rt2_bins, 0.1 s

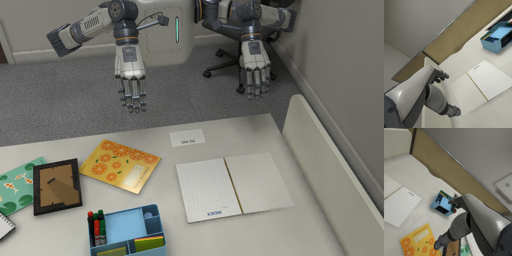R 515 -127 1113, 0 0 -100, 100 0 0, 96, tips 15 -12 123, 21 106 124, 4 106 125, -13 107 122, -28 104 102. L 472 205 1060, 12 -1 -99, -99 5 -12, 85, tips 15 2 125, 21 -97 127, 4 -99 125, -12 -97 122, -28 -98 106. Camera 1342 -150 1760, -71 15 -69, 19 98 1

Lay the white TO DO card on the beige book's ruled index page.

0 128 128 128 128 128 128 0 128 128 128 128 128 128 128 128 128 128 128 128 128 128 128 128 119 116 127 121 126 56 128 126 128 128 129 128 128 126 128 128 130 128 128 130 128
